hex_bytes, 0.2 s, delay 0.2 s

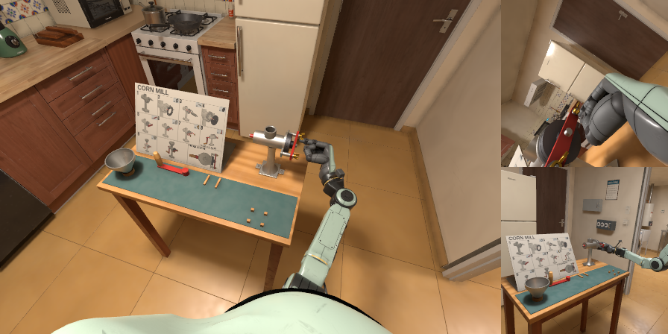R 198 589 641, -80 -12 60, 60 -3 80, 0, tips 27 53 97, 23 58 149, 8 53 89, -14 49 80. Base. Head 31 49. Camera 739, 0 75 66, 100 0 0

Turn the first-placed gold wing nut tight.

83C7EA7FC7EC7C48A9FFF800800800800800800800800800800800800800800800800800
